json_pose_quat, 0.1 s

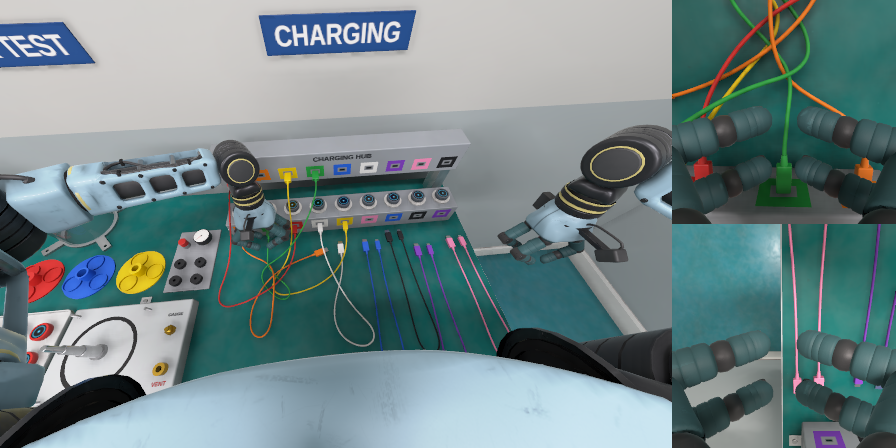R 269 -404 919, -20 0 -98, 0 100 0, 14, tips 19 -15 109, 19 15 109, -19 15 109, -19 -15 109. L 391 139 839, -25 -1 -97, -2 100 0, 13, tips 19 15 109, 19 -15 109, -19 -15 109, -19 15 109. Base. Head -6 57. Camera 122 -8 1333, 53 -5 -84, -10 -100 0
{"right": {"position": [0.269, -0.404, 0.919], "rotation": [0.100, 0.002, -0.995, 0.000], "gripper": 0.014, "thumb": [0.019, -0.015, 0.109], "index": [0.019, 0.015, 0.109], "middle": [-0.019, 0.015, 0.109], "ring": [-0.019, -0.015, 0.109]}, "left": {"position": [0.391, 0.139, 0.839], "rotation": [0.125, 0.007, -0.992, 0.003], "gripper": 0.013, "thumb": [0.019, 0.015, 0.109], "index": [0.019, -0.015, 0.109], "middle": [-0.019, -0.015, 0.109], "ring": [-0.019, 0.015, 0.109]}, "base": [0.000, 0.000, 0.000], "head": [-0.099, 1.001]}

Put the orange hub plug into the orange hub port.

{"left": {"position": [0.366, 0.121, 0.866], "rotation": [0.126, -0.032, -0.991, -0.003], "middle": [-0.019, -0.016, 0.109]}}
